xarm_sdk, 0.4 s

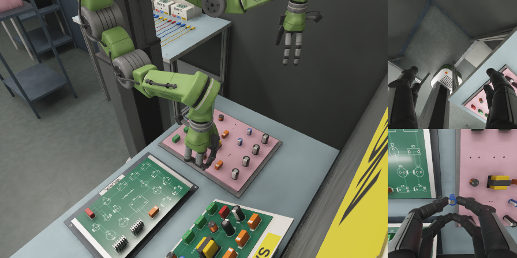R 517 -230 76, 1 1 -100, -6 100 0, 9, tips 18 -12 145, 18 13 146, -18 4 145, -18 -4 145. L 472 294 191, 0 0 -100, 64 -77 0, 126, tips 18 74 147, 18 -74 147, -18 -74 147, -18 74 147. Base. Camera 829 -576 682, -49 50 -71, 73 68 -3
right.set_servo_cartesian([516.6, -230.1, 76.2, 179.7, 0.4, -176.5])
right.set_gripper_position(59)
right.move_thumb(18.1, -11.5, 145.1)
right.move_index(18.4, 13.2, 145.8)
right.move_middle(-18.4, 4.5, 144.8)
right.move_ring(-18.4, -4.5, 144.9)
left.set_servo_cartesian([472.4, 294.1, 191.5, 179.9, 0.0, 40.0])
left.set_gripper_position(850)
left.move_thumb(18.4, 74.0, 146.6)
left.move_index(18.4, -74.1, 146.5)
left.move_middle(-18.4, -74.1, 146.5)
left.move_ring(-18.4, 74.1, 146.5)
base.move(0.0, 0.0, 0.0)

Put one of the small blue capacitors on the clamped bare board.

right.set_servo_cartesian([490.8, -325.3, 75.5, 180.1, 0.0, -176.5])
right.set_gripper_position(0)
right.move_thumb(18.2, 19.4, 126.1)
right.move_index(18.4, -31.4, 113.2)
right.move_middle(-18.4, -35.5, 110.9)
right.move_ring(-18.4, 35.5, 112.0)
left.set_servo_cartesian([472.5, 294.4, 191.4, 180.0, 0.0, 40.0])
